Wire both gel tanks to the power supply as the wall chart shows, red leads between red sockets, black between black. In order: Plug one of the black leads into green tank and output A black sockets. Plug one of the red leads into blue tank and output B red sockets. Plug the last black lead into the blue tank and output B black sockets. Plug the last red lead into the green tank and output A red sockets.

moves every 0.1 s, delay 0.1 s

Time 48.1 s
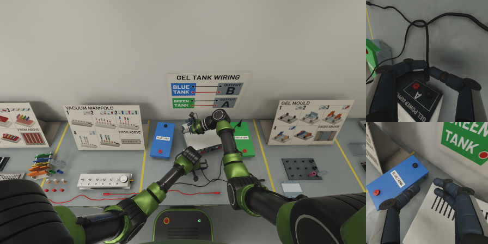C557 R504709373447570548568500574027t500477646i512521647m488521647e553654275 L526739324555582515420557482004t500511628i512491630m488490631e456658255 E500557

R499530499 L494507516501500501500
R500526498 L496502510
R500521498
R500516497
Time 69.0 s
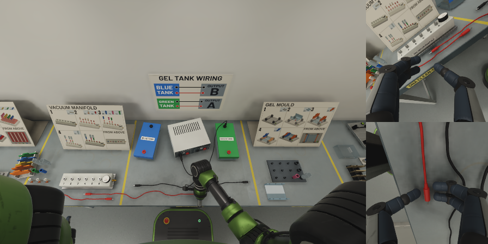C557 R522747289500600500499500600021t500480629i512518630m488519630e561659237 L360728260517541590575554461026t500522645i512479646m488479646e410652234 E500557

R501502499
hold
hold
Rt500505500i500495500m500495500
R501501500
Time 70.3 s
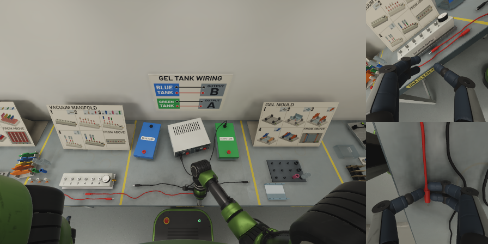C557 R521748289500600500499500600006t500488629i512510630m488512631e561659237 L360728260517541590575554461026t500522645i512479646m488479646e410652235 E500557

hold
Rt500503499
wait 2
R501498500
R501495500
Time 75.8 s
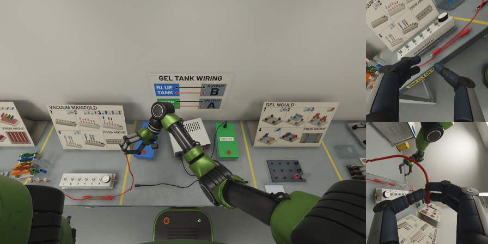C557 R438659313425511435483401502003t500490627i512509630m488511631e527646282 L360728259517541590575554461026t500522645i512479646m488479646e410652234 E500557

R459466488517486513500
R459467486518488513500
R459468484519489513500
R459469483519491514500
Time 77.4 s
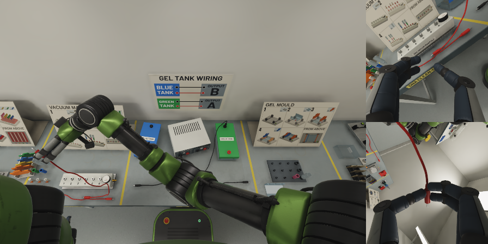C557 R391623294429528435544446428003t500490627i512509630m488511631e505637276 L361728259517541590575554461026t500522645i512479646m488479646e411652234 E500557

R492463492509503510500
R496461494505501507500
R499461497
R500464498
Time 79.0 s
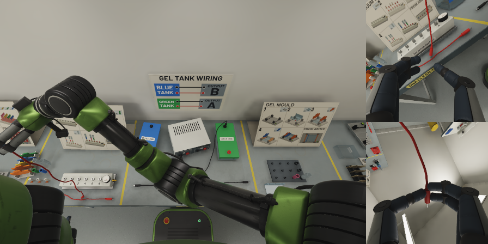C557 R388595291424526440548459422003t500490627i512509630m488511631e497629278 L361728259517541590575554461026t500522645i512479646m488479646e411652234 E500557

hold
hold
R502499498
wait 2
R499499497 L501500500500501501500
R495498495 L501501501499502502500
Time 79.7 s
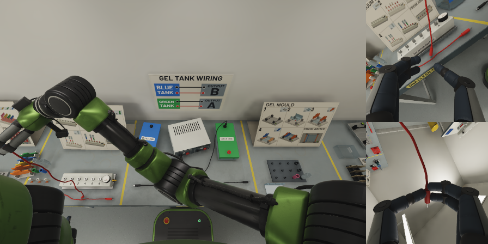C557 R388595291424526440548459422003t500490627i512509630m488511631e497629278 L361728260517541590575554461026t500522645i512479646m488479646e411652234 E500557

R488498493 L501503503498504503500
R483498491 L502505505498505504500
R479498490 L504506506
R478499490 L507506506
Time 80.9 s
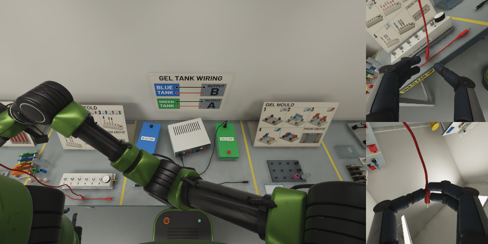C557 R376595287424526440548459422003t500490627i512509630m488511631e490624276 L365731263518541590575553461026t500522645i512479646m488479646e413653236 E500557

hold
hold
hold
hold
hold
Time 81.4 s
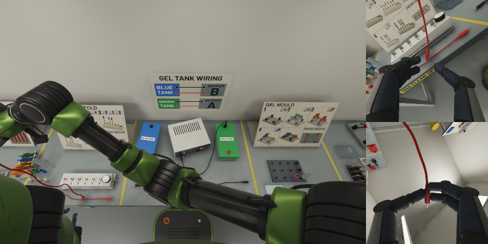C557 R376595287424526440548459422003t500490627i512509630m488511631e491624276 L365731263518541590575553461026t500522645i512479646m488479646e413653236 E500557

L500499501500502500500
L499500504499506500500
L498501509497511500500
L497503514496515500500
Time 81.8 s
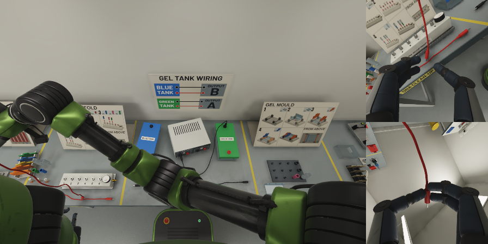C557 R376595287424526440548459422003t500490627i512509630m488511631e490624276 L365731263521541589574553458026t500522645i512479646m488479646e411652236 E500557

R501499499 L496504519495518500500
L497504521495518500500
L500506523496516501500
L505509524497512501500
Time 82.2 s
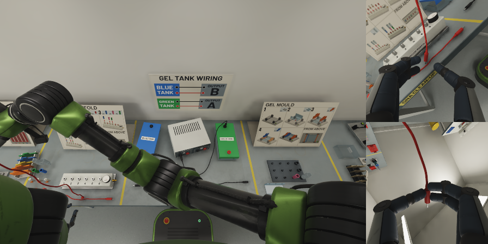C557 R376595287424526440548459422003t500490627i512509630m488511631e491624276 L364733269537546581564550442026t500522645i512479646m488479646e401647241 E500557

L510512525498507501500
L514513524
L514511520
L511508515
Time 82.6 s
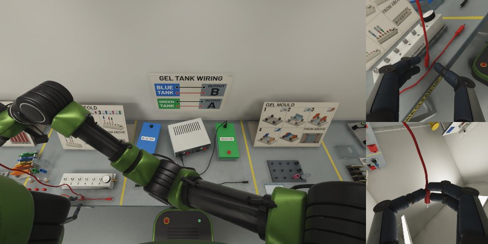C557 R376595287424526440548459422003t500490627i512509630m488511631e491624276 L367738277544548576558549435026t500522645i512479646m488479646e398646245 E500557

hold
hold
L502499500
hold
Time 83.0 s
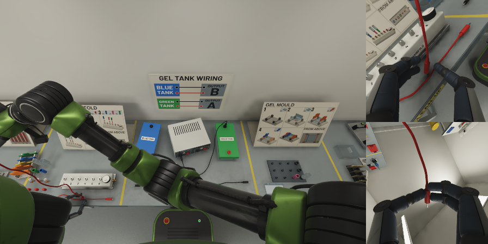C557 R376595287424526440548459422003t500490627i512509630m488511631e491624276 L368739281544548576559549436026t500522645i512479646m488479646e398646246 E500557

L502499499
hold
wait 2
L501498499499499500500t500495500i500504500m500504500
hold
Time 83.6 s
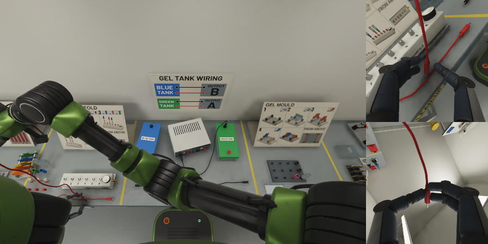C557 R376595287424526440548459422003t500490627i512509630m488511631e491624276 L368740280543548576559549436025t500521645i512480646m488479646e398646246 E500557

L502499499499499501500t500495500i500504500
Lt500495500i500504500m500504500
Lt500495500i500504500m500504500
Lt500495500i500504500m500504500
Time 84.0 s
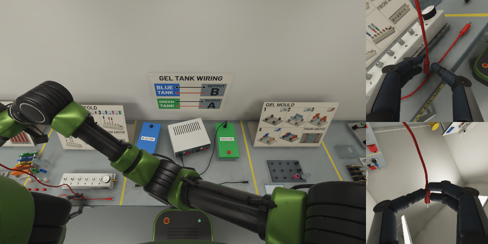C557 R376595287424526440548459422003t500490627i512509630m488511631e491624276 L368740280542549576559549436013t500515645i512485646m488484646e400647246 E500557

Lt500495500i500504500m500504500
Lt500495500i500504500m500504500
Lt500501500i500499500m500501500
Lt500494497i500505498m500504498
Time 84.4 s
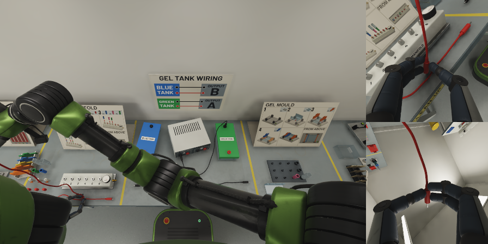C557 R376595287424526440548459422003t500490627i512509630m488511631e491624276 L368740280542549576559549436008t500512646i512487647m488487647e400647246 E500557

Lt500487493i500510495m500509496
R505499501 L502496500t500482491i500514494m500513495
R510499506502500499500 L502491499
R521500515504501497500 L503483499501499500500t500485493m500512495
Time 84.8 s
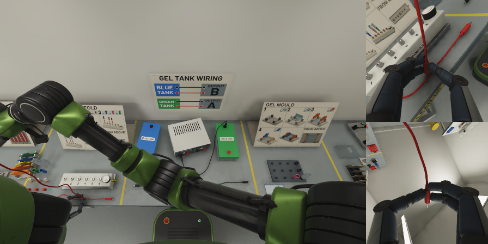C557 R377595287424526440548460422003t500490627i512509630m488511631e491624276 L368739281542549576559549436005t500510644i512488646m488488646e402648246 E500557

R533500525507501495500 L504475498502498501500
R543501534509502493500 L502470498505496502500m500512495
R550502539510503492500 L498470498508494503500
R554504541511504491500 L493473499512491505500
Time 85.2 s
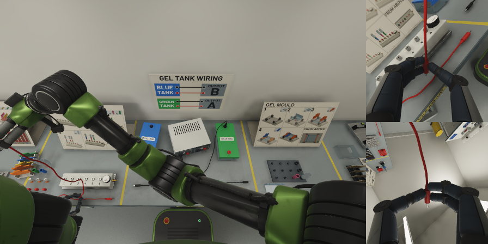C557 R389595297425536445543464418003t500490627i512509630m488511631e495626281 L368731280539547579560552440005t500510644i512488646m488488646e412653244 E500557

R555504540512504491500 L490476501514489506500
R555504539512505491500 L490477507516488506500
R555504539512506490500 L494478513517488505500
R557505538512508490500 L501478522518489504500
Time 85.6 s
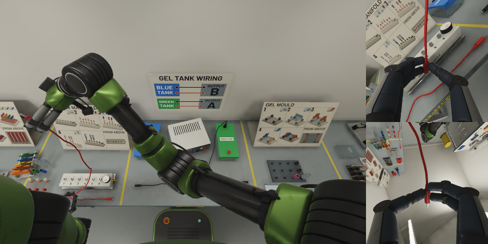C557 R406598311426550455535471411003t500490627i512509630m488511631e501628286 L365723283525535590563565457005t500510644i512488646m488488646e418655242 E500557

R557504538512509490500 L509479531518491502500
R558504537512510490500 L518480540516493500500
R558504537512511490500 L526483546514495497500
R558504536512512490500 L535487549512497494500
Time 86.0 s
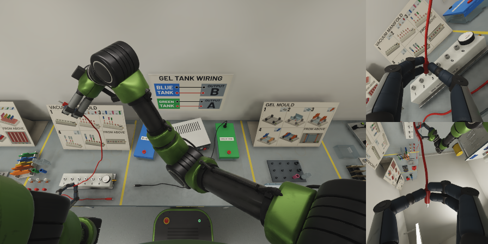C557 R424599324429563470522480404003t500490627i512509630m488511631e506630290 L368716295517518597565572475005t500510644i512488646m488488646e426657244 E500557

R558504535511513490500 L540490549510500492500
R558503534511514490500 L545493548507502490500
R558503534510515490500 L548495545505503489500
R558502534510516490500 L552497542502504487500
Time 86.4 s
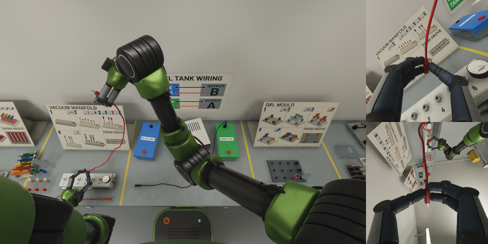C557 R443601337433573490505491401003t500490627i512509630m488511631e512632292 L381714311519508598572567481005t500510644i512488646m488488646e434659245 E500557

R558502534509517490500 L556499539500504486500
R559501534509518490500 L558500536499505486500
R560499533508518490500 L560501532497506486500
R560497531508518490500 L561502529496506485500
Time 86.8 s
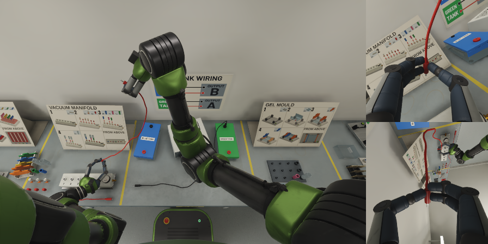C557 R462602349441580510486501401003t500490627i512509630m488511631e517634295 L399713324524505597581555477005t500510644i512488646m488488646e442659245 E500557

R560494530507518490500 L561502525494506485500i500514494m500513494
R560491528506518490500 L562502522493506484500
R560489527505518490500 L562501519491506484500
R558491525505519490500 L561500516489505484500
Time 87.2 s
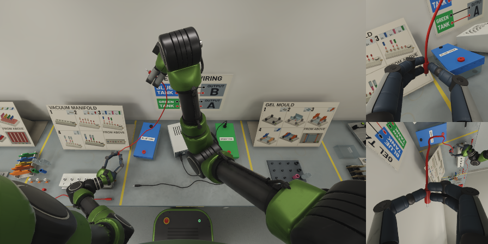C557 R481600360454585526467511406003t500490627i512509630m488511631e520633299 L419714332532507595587538468005t500510644i512488646m488488646e447659242 E500557

R555495522504519489500 L559498515488505483500
R548504518504519489500 L554496513487503483500
R540516513503519488500 L546494513487502483500
R531527508502518488500 L536496511488500485500
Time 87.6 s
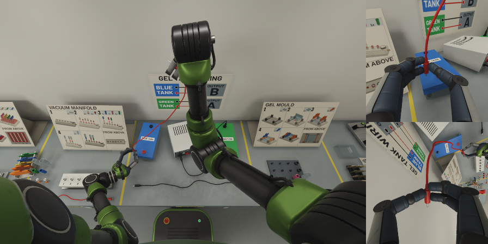C557 R498600367471588538449520416003t500490627i512509630m488511631e523633300 L437713337537514592591516461005t500510644i512488646m488488646e451659238 E500557

R524534504502518488500 L524500509490499488500
R519533501501516489500 L515506505493499492500
R514528500501512491500 L507509503
R509518499500508494500 L504508501499500498500
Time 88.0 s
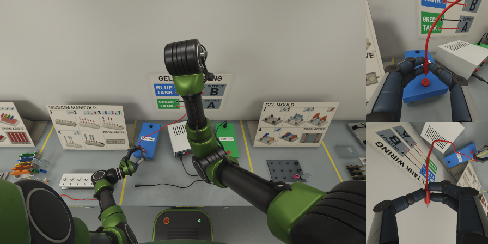C557 R505611368489590543438528427003t500490627i512509630m488511631e525639293 L443715340538518591592502461005t500510644i512488646m488488646e451659237 E500557

R505510499 L501505500
hold
Lt500486494
hold
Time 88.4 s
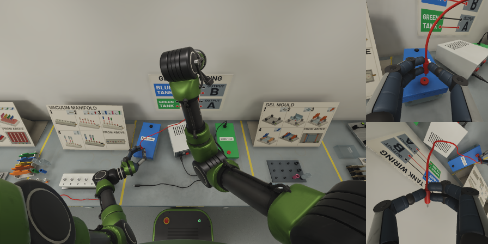C557 R506614368493590543436529429003t500490627i512509630m488511631e525640291 L443716340538518591592501461005t500510644i512488646m488488646e450659238 E500557

hold
hold
L501501499500500501500
L501504499501501503500
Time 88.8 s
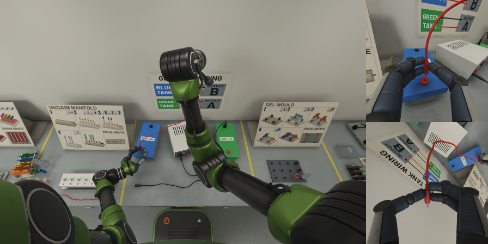C557 R506614368493590543436529429003t500490627i512509630m488511631e525640292 L443716340538518591592501461005t500510644i512488646m488488646e450659238 E500557

L501507499502501504500
L500508500502501505500
L500508500
L500507499501501503500
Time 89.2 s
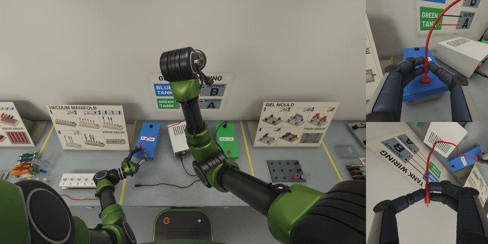C557 R506614369493590543436529429003t500490627i512509630m488511631e525640292 L443719340538518591592506460005t500510644i512488646m488488646e449659239 E500557

L501507499
L501506499
L501505499
L501504499
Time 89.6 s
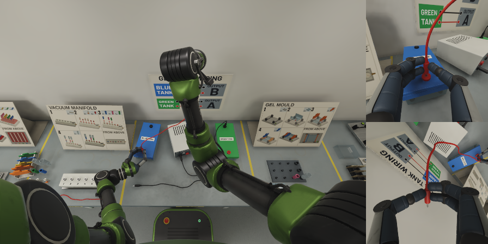C557 R506614368493590543436529429003t500490627i512509630m488511631e525640292 L443721340538518591591508460005t500510644i512488646m488488646e448659240 E500557

R501499499
hold
hold
hold
L501503499t500482492i500517493m500515493
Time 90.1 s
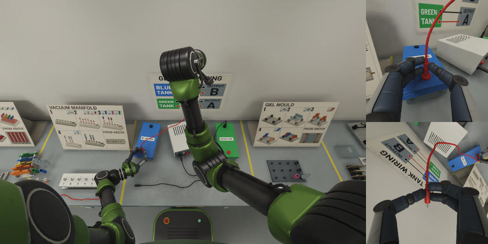C557 R506614369493590543436529429003t500490627i512509630m488511631e525640292 L443721340538518591591508460005t500510644i512488646m488488646e448659241 E500557

L501506499t500472483i500525487m500524487
L501509499t500470481i500527486m500526486
L501510499i500528485
L501511499t500469479i500527486m500525487
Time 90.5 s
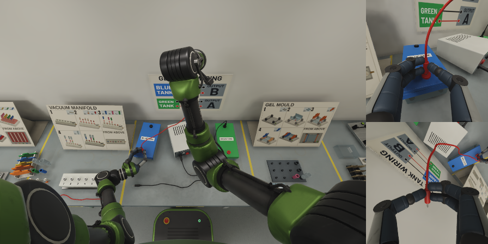C557 R506614369493590543436529429003t500490627i512509630m488511631e525640292 L443723341539517591591508460003t500509644i512488646m488489645e447660242 E500557

L501512499
L501511499
hold
hold
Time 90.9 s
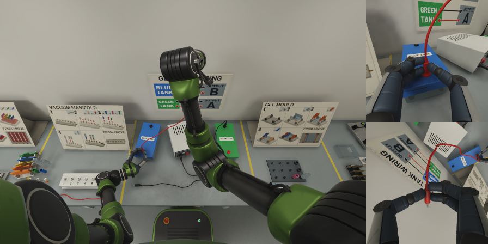C557 R506614369493590543436529429003t500490627i512509630m488511631e524640293 L443724341539517591591508460003t500508644i512488646m488489645e446660244 E500557

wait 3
L501505499
L501502499
L501500499
L501498499
L501498499
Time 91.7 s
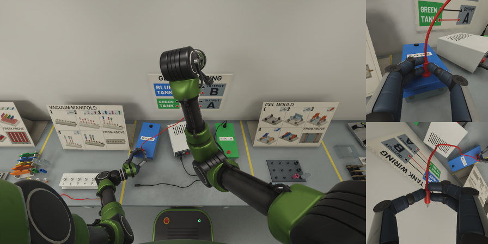C557 R506614369493590543436529429003t500490627i512509630m488511631e525640292 L443724340538518591591508460003t500508644i512488646m488489645e447660242 E500557

L501498499
hold
hold
hold
L501499499t500473483i500524488m500522489
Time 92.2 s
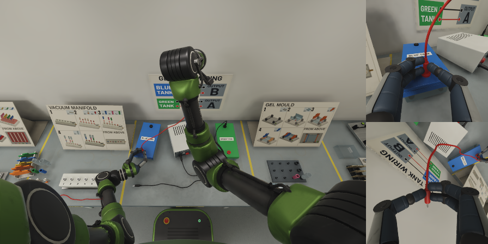C557 R506614369493590543436529429003t500490627i512509630m488511631e525640292 L443724340538518591591508460003t500509644i512488646m488489645e447659241 E500557

L501500499t500488492i500511494m500510495
Lt500507500i500497499m500495500
L500500498t500513502i500491501m500490501
L498499493t500514502i500490501m500489501
R502501498 L495497487t500510502i500492501m500492501
R504507498498501500500 L488491478t500504501i500497501m500497501
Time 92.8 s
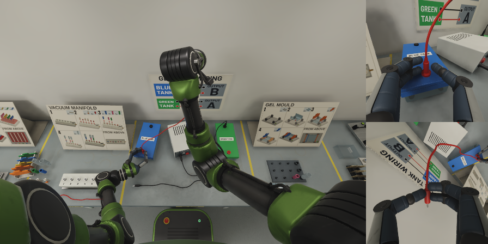C557 R506614369493590543436529429003t500490627i512509630m488511631e525640292 L443724339538518591591508460024t500521645i512480646m488480646e448659241 E500557

R507517496495503501500 L482482471
R511533494491505501500 L478466470t500499500i500501500m500501500
R516547492487507501500 L479452474m500501500
R520559489484509501500 L482442484500501501500
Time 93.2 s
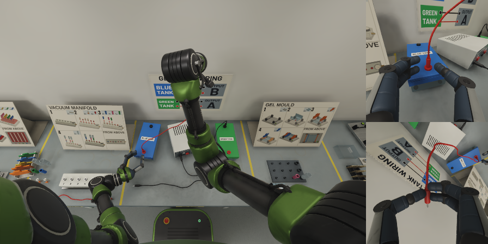C557 R508620368494592538433524429003t500490627i512509630m488511631e528643290 L437717331538518591591508460028t500523646i512478647m488478647e454659236 E500557

R522564487483511501500 L489439495499503501500
R522567485483512501500 L501446510497506501500
R522568483484512500500 L514457525495510501500
R522568482486512499500 L529471538493515502500
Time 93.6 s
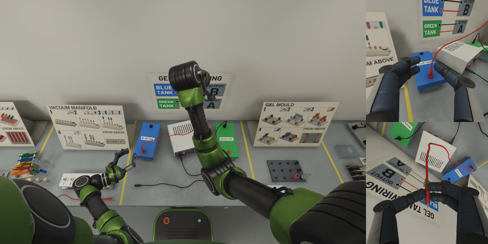C557 R514641364497598520425511435003t500490627i512509630m488511631e534648284 L433699330541521589590508456027t500523645i512479647m488479647e456659235 E500557

R521568480488513499500 L540481545491518503500
R521567478489513499500 L550488547489519505500
R521567477491513498500 L557493545488518506500
R521566475492512497500 L562496542487517507500
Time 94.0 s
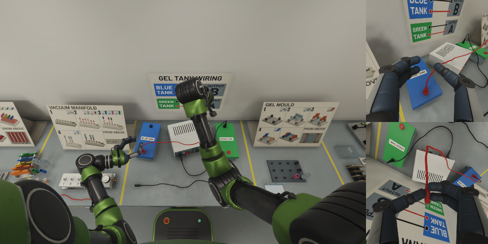C557 R522667356500600505416503446003t500490627i512509630m488511631e541653276 L449693346558534574578505437027t500523645i512479647m488479647e447659242 E500557

R521566474493511496500 L565498538487516509500
R521565473495510496500 L566499535487515510500
R520565472496510495500 L568501533487513511500
R520565471498509494500 L569501531487510512500
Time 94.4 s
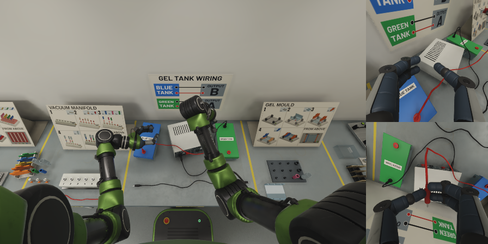C557 R528686349504600498410503456003t500490627i512509630m488511631e546656266 L467693356564548559567502426027t500523645i512479647m488479647e443659255 E500557

R519565470499508494500 L570501530487508512500
R519565469500506494500 L570500529488505513500
R519564468501505493500 L570500529488503513500
R518564468502503493500 L570499529489500513500
